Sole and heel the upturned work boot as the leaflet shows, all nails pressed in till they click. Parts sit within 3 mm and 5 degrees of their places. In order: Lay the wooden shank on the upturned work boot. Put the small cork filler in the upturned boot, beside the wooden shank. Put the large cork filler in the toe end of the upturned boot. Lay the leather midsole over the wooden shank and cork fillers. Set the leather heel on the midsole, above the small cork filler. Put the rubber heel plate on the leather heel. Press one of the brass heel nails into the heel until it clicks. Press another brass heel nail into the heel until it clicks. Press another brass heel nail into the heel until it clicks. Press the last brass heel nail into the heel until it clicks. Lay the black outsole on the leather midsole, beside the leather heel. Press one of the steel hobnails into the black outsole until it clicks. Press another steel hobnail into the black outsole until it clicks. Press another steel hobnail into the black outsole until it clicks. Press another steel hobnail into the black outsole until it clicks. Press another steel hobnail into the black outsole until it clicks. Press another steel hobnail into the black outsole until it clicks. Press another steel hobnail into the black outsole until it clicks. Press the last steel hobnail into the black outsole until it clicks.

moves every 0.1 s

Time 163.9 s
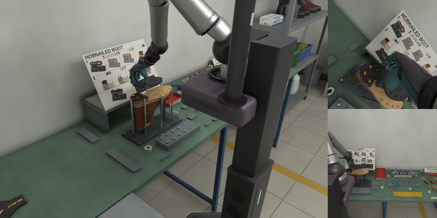C530 R469641555503600503415501553048t515515624i520577625m504578626r487579621l472583610e495514496

R523526521503516499500
R512526511502513499500e473533494
R505517504t502548483m501482494l500499500e480524491
R503509500501504500500e489514493
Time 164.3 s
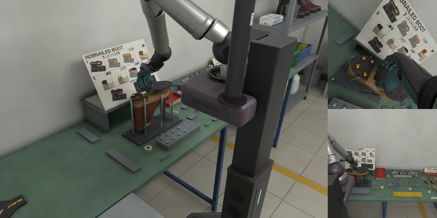C530 R475649560505600504425501566048t515515624i520577625m504578626r487579621l472583610e486523496

R502502500e496505497
Re499502498
R501499500501500500500
hold
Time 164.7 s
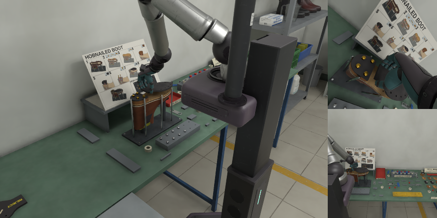C530 R475650561504600505426500567048t514514624i520577625m504578626r488579622l472582610e485525495

hold
hold
R500502499505500495500
R499505498509500492500
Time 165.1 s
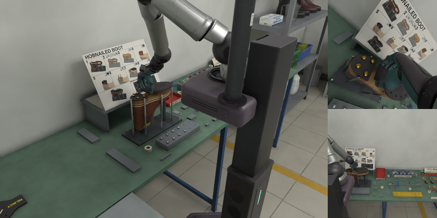C530 R475650561505600506426500567048t514514624i520577625m504578626r488579622l472582610e485525494

R498509496509500492500
R499512497
R499514497503500498500
R499513498
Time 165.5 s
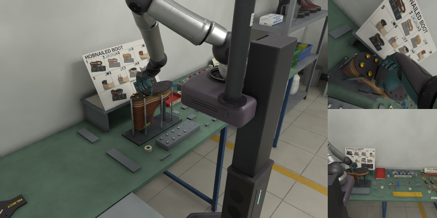C530 R474654560512598514426500567048t514514624i520577625m504578626r488579622l472582610e480532485

R499510498
R500507498
R501504499
hold
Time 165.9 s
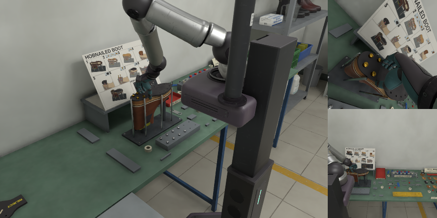C530 R474657559512598514426499567048t514514624i520577625m504578626r488579622l472582610e479536484

hold
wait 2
R501500500500500500500t500526494i501485497m500490497r500498500
Rt500501500i500499500m500499500r500499500
Rt500498500i500502500m500502500r500502500l500502500
